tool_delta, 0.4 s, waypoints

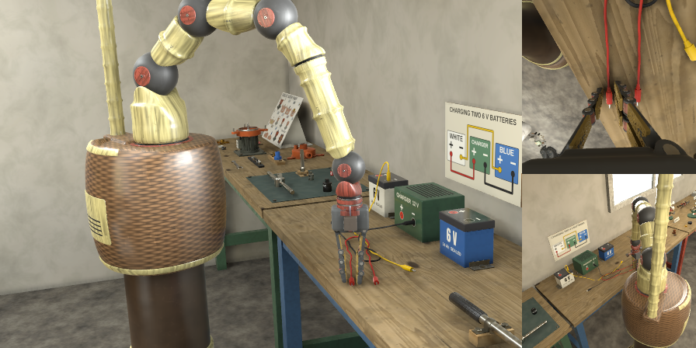R 194 622 1532, -1 100 -3, 99 0 -11, 23. Base. Camera 643, -1 22 98, 100 6 0

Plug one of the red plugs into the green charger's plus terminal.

R501500501500500500477 B500500500
